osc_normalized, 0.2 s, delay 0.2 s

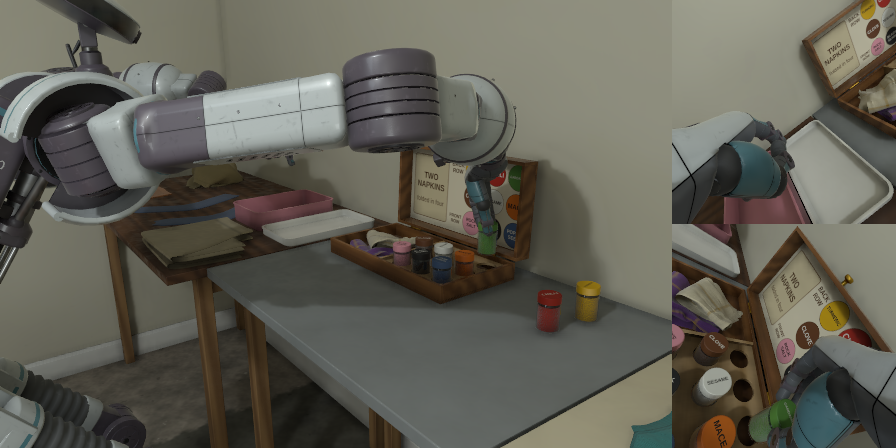R 843 -355 132, 15 -11 -98, 68 73 2, 33, tips 21 31 153, 31 84 154, 6 86 154. L 646 277 207, 8 -1 -100, -98 17 -8, 0, tips 44 -96 117, 41 -136 150, 8 -50 80. Base. Camera -131 -1148 497, 56 78 -28, 81 -59 -4

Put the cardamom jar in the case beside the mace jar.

[0.003, 0.001, -0.047, 0.000, 0.000, 0.000, 0.69, 0.000, 0.000, 0.000, 0.000, 0.000, 0.000, 0.000, 0.000, 0.000, 0.000, 0.000, 0.000, 0.000, 0.000, 0.000, 1.00, 0.000, 0.000, 0.000, 0.000, 0.000, 0.000, 0.000, 0.000, 0.000, 0.000, 0.000, 0.000]
